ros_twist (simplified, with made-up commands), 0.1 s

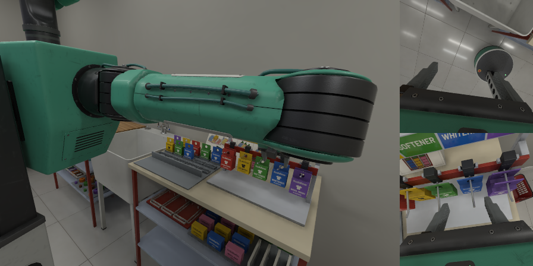R 454 -633 190, 55 -14 -83, -26 -97 -1, 70. L 402 501 375, 0 0 -100, 0 -100 0, 110. Base. Camera -276 -592 481, 89 35 -28, 38 -92 6

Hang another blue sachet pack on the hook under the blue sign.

right_twist: {linear: {x: 0.073, y: 0.227, z: 0.001}, angular: {x: 0.00, y: 0.00, z: 0.00}}
right_gripper: {position: 0.070}
left_twist: {linear: {x: -0.005, y: 0.000, z: 0.002}, angular: {x: 0.00, y: 0.00, z: 0.00}}
left_gripper: {position: 0.110}
cmd_vel: {linear: {x: 0.000, y: 0.000}, angular: {z: 0.00}}
